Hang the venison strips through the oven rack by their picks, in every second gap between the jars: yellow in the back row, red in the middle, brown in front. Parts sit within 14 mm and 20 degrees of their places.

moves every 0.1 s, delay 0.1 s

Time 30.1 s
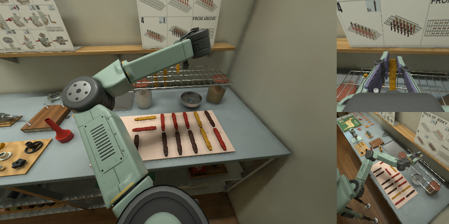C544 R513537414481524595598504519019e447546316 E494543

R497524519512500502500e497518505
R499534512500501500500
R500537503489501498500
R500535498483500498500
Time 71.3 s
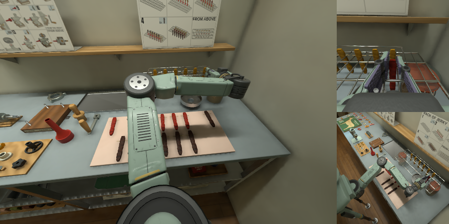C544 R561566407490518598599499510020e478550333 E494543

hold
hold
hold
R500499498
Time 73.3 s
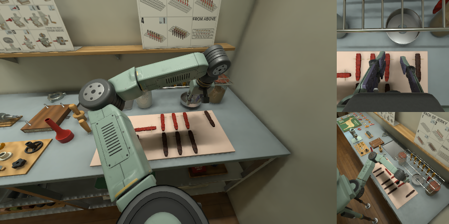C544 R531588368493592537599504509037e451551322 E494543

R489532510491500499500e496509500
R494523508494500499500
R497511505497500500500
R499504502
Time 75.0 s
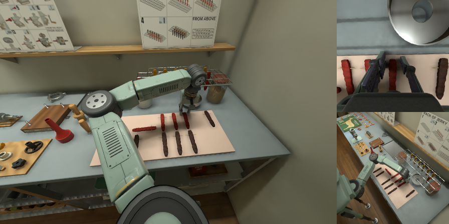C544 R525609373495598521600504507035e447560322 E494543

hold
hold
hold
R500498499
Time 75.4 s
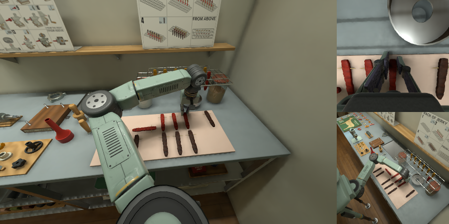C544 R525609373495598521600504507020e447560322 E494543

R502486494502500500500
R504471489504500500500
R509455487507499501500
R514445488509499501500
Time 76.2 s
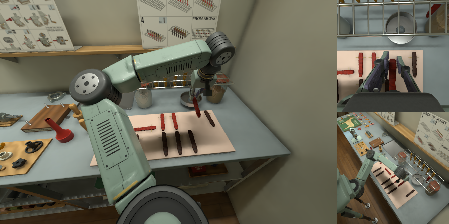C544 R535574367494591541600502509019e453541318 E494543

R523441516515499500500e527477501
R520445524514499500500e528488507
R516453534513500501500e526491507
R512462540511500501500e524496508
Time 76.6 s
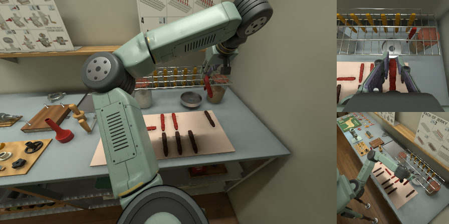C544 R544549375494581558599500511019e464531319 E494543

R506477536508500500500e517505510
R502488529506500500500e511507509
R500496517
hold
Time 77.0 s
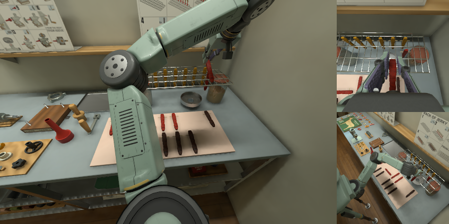C544 R547540389493575566599500511019e473532322 E494543

hold
hold
hold
hold
R499498510506500502500
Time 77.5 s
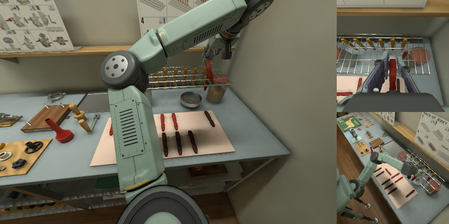C544 R547540389493574567599500511019e473532323 E494543

R498496520512499503500e499508504
R498496526516499503500e499514508
R498497529519499504500e496513506
R497498530520499504500e495517507
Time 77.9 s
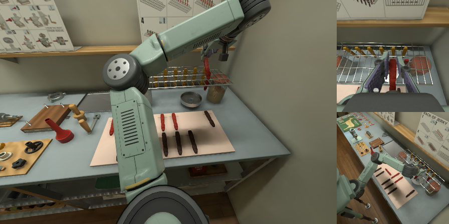C544 R546539397490563577599502512019e473535324 E494543

R496500531521500504500e494520508
R496504530521500503500e491517505
R497509525520500502500e493514504
R499521512516500502500e490516503
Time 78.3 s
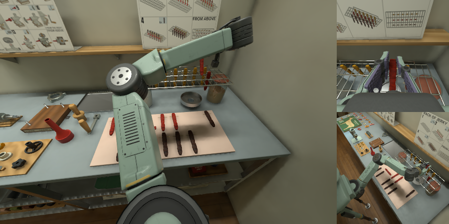C544 R545539410486537592599503514019e471542327 E494543

R500534499511500501500e489515502
R501539489507500501500e491509500
R502539485
R501535485501500500500
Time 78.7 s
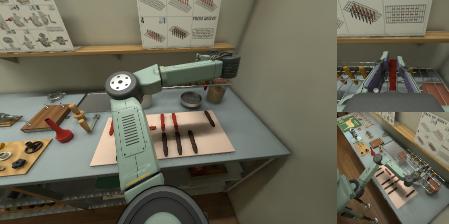C544 R545551411486519597599503514019e467547328 E494543

R501529489
R501521493
R501514496500500500500
R501506499
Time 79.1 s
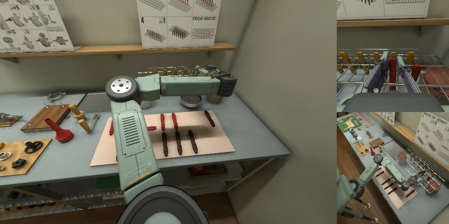C544 R545564406486518597599502514019e465551329 E494543

R500502500
hold
hold
R500500500500500500518
hold
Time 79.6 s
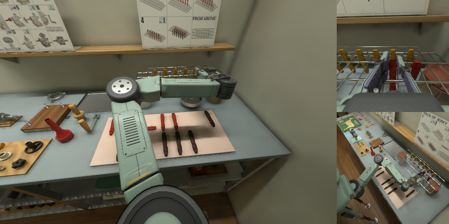C544 R546566405486517597599502514019e465552329 E494543

hold
hold
hold
hold
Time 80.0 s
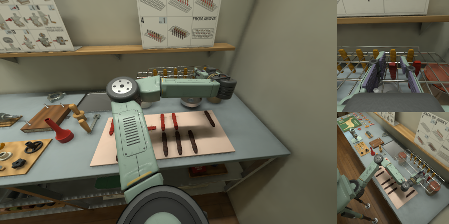C544 R546566405486517597599502514037e465552329 E494543

R500497494498500500500
R500492483495500500500
R498487469490500499500e496491495
R495487457483499498500e493491494
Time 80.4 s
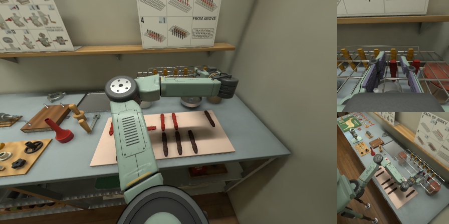C544 R546564402486521597599503514037e465550328 E494543

R490491453480499497500e491493493
R485497454478500497500e488497493
R480504458477500498500e484497491
R477511464477499498500e480489485
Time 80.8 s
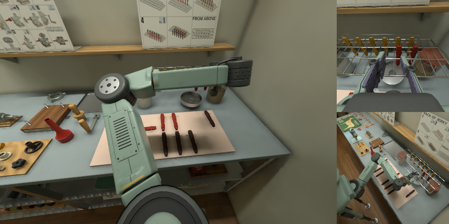C544 R541560383487547587599503513037e460548325 E494543

R474517468477499497500e475485478
R471523474477499497500e474498482
R468529481477499498500e473505483
R466536487477499498500e472510483
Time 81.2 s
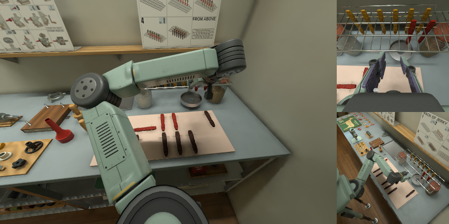C544 R530567369489573567599503512037e450545318 E494543

R466542493477499497500e474515485
R468548500478500497500e477515486
R473550506481500498500e484517492
R480546510485499498500
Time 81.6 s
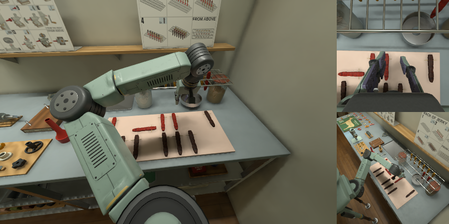C544 R516585366492592539599504511037e438550311 E494543

R486538511488499499500
R491527509492500499500
R496516505496500500500
R498507503498500500500
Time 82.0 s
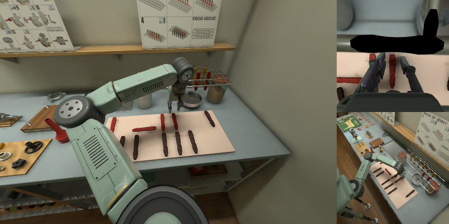C544 R509602370494597522599504511037e436559312 E494543

R500501501
hold
hold
hold
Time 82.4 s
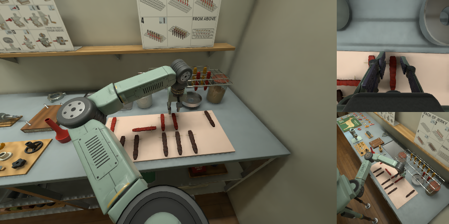C544 R509604371494598520599504511037e436560313 E494543

R499507501
R499514503
R500514503
R501509502501500500500
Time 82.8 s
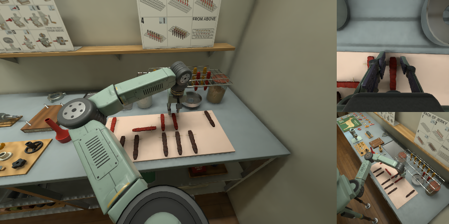C544 R509607371493598520599504511037e436561313 E494543

R500505500
hold
hold
hold
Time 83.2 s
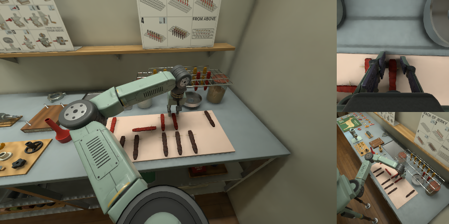C544 R509609372493598521599504511037e436562313 E494543

R500500500500500500473
hold
hold
hold
hold
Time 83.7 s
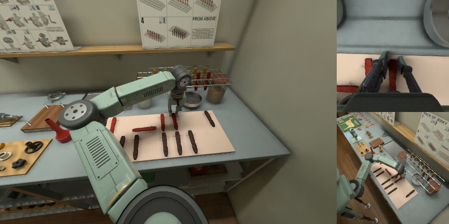C544 R509609372493598521599504511022e436562313 E494543

hold
R501492497501500500500
R503479491502500500500
R507463487505500500500
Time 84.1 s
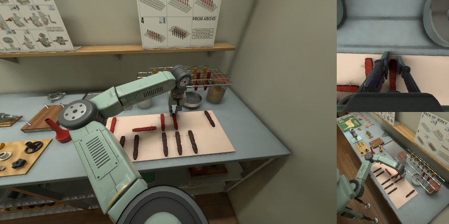C544 R509608371493598521599504511019e436561312 E494543

R512448486508500500500
R516441489510500501500
R521439494512500501500e514468500
R524440500513501500500
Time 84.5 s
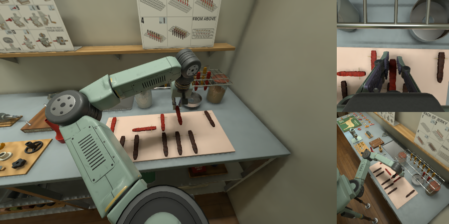C544 R514587366493594532599503512019e437550310 E494543

R526438506514501500500
R525440512514501500500
R523443519514500501500
R520448529514500501500e526479505
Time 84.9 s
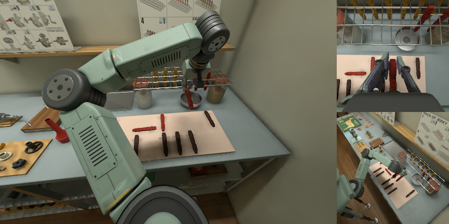C544 R524561368493586550599501511019e446536311 E494543

R516456537512501500500e525496515
R509470538509501500500e520503516
R503484532507500500500e512502509
R501492521
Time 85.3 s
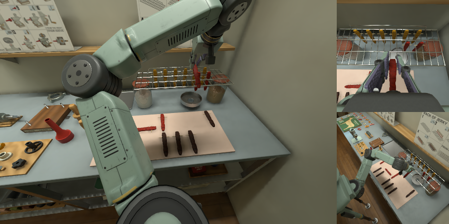C544 R531542382493577563599500511019e457531315 E494543

R500497510
hold
R500501501
hold
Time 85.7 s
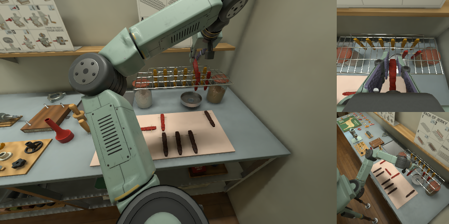C544 R532540387493574566599500511019e459531316 E494543

hold
R500501500
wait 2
R499498510506500502500e500506504
R498496520513500504500e499512508
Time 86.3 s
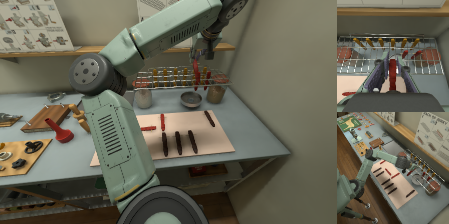C544 R532540387493574566599500511019e459531316 E494543

R498496526517499504500e499515509
R497497529519499504500e498519510
R497498530520500504500e496518507
R496500531520500504500e495513504
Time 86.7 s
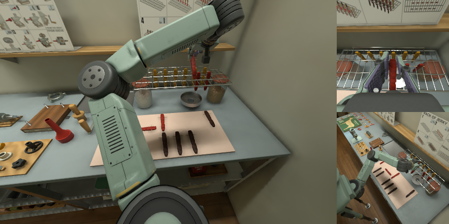C544 R531538398489557581599503512019e459538320 E494543

R496503530521499503500e493512502
R497508526520500502500e491514502
R498522513516500502500e489518502
R500533499511500502500
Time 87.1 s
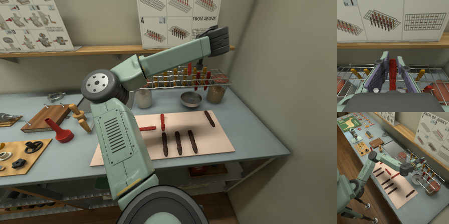C544 R529540411486530594599504514019e456544322 E494543

R501539489507500501500e489511498
R501539485504500500500e492508498
R501535486
R501530489500500500500
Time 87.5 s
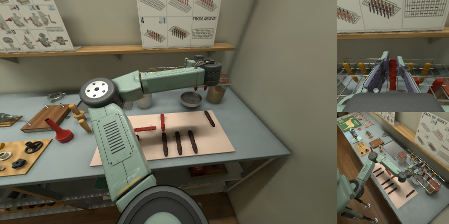C544 R530555407486518597599503514019e452549322 E494543

R501521493500500500500
R501513496
R501506498
hold
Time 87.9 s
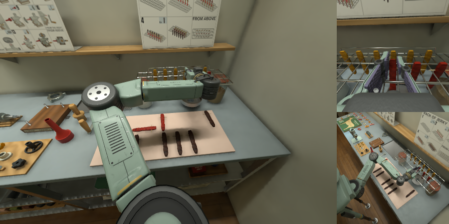C544 R530565404486517597599503514019e451553322 E494543

R500500500
hold
R499500500500500500518
hold
hold
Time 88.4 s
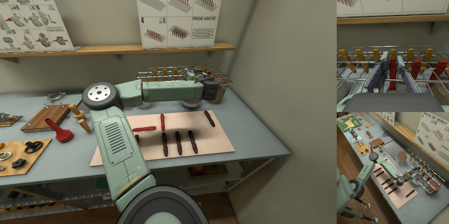C544 R530566404486517597599503514019e451553322 E494543

hold
hold
hold
R500499499
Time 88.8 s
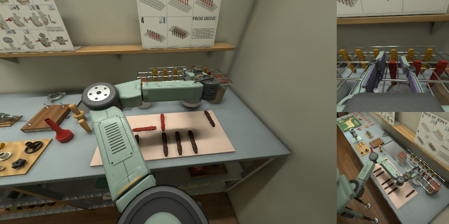C544 R530566404486517597599503514037e451553322 E494543

R501494489497500500500
R500489477493500499500
R497487463487500499500e493489491
R492489453481500498500e490490489
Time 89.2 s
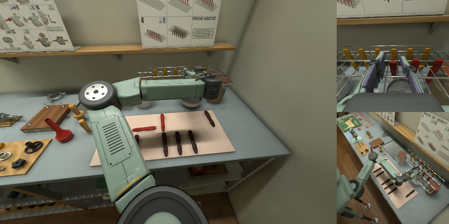C544 R530563399486522597599503514037e450550321 E494543

R487494451478500498500e487493488
R482501455478499498500e487498489
R478509461477499498500e484501487
R475514466477500498500e479495479
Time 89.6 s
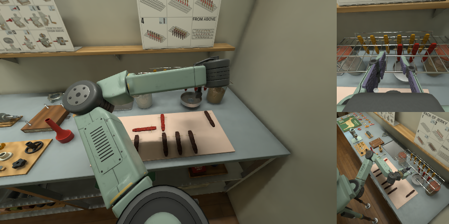C544 R525561379487549586599504512037e445548316 E494543

R471520471477500498500e476497476
R468526477477500498500e475498473
R466534484477500498500e476508477
R465539490477500498500e479510479
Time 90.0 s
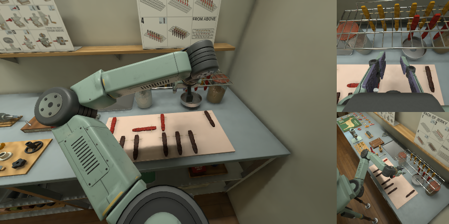C544 R513569366489575565599506510037e435547306 E494543

R467546498478500498500e482511482
R470548504480500498500
R475548508483499498500
R482542511486500499500
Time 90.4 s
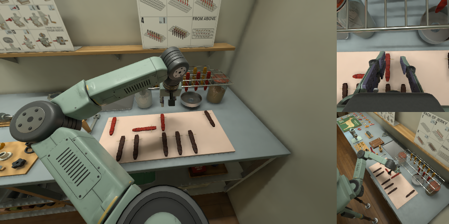C544 R498588365492592538600506508037e427553299 E494543

R489532510491500500500
R494522508494500500500
R497511505
hold
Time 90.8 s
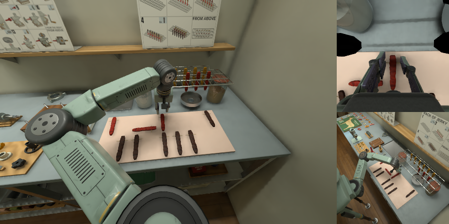C544 R493603369493597523600506507037e426561301 E494543

R500500500
hold
hold
R500507501500499499500
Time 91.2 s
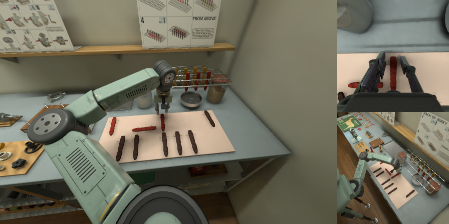C544 R492604369493597522600506507037e426561302 E494543

R500514503
R500514503
R500509501
R500504500
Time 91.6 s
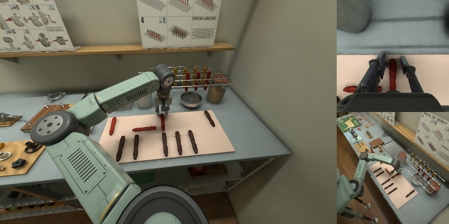C544 R493608370494597522600505508037e426563302 E494543

hold
hold
hold
R500500500500500500473
hold
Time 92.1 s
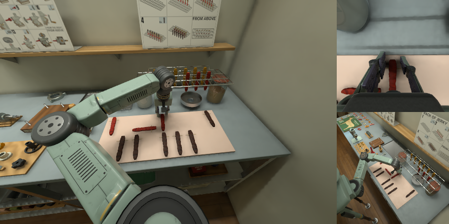C544 R492609370493597522600505508037e426564302 E494543

hold
hold
hold
hold
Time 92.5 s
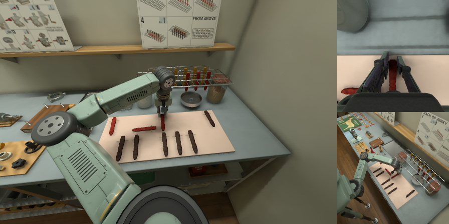C544 R492609370493597522600505508021e426564302 E494543

R501492496501500500500
R503479491502500500500
R506463487505499501500
R512449486508499501500
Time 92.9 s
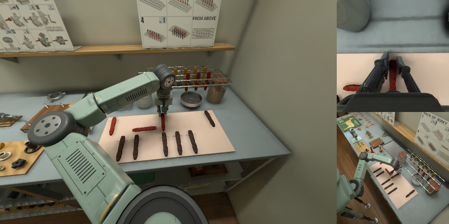C544 R493605368494597524600505508019e426562301 E494543

R518441488510500500500
R522439494511500500500e511470501
R525438500512500500500e515471505
R527438506513500499500
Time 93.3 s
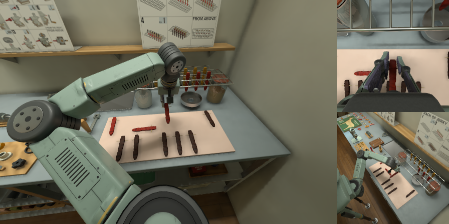C544 R500581364493592538599504509019e428549299 E494543

R526440512514499499500
R523443520514499500500
R521447529513500500500
R516456538512501500500e524490518
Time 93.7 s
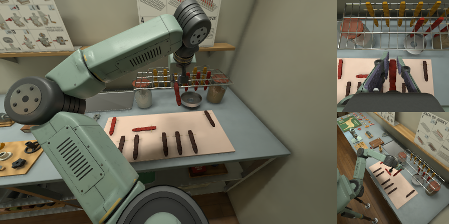C544 R511555368493583555599501511019e438536302 E494543

R510469540510500500500e520503523
R505483534507500500500e514505517
R502492522
R500497510
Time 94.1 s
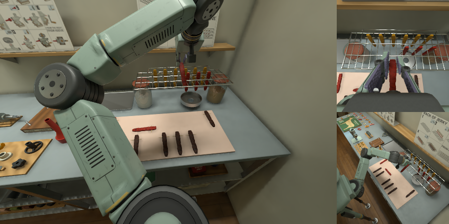C544 R516541383493576565599500511019e446534309 E494543

R499500503501500500500
hold
hold
hold
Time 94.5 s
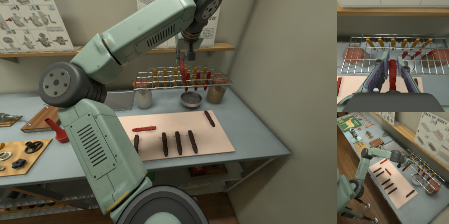C544 R516540386493574567599500510019e447534309 E494543

R499498510506499502500
R498496520513498503500e499509505
R497496526517498503500e498517510
R497497529519498504500
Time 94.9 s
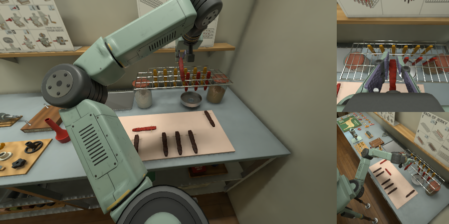C544 R515539392490565575599501512019e447535310 E494543

R497497529520498504500e495502497
R497499529521499503500
R496503528521500503500
R497509526520500502500
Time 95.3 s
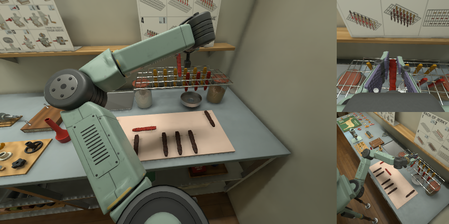C544 R514538405485540590599502516019e446538311 E494543

R499521514516500502500
R500533500512500501500
R501539490507500501500e489522502
R501540485
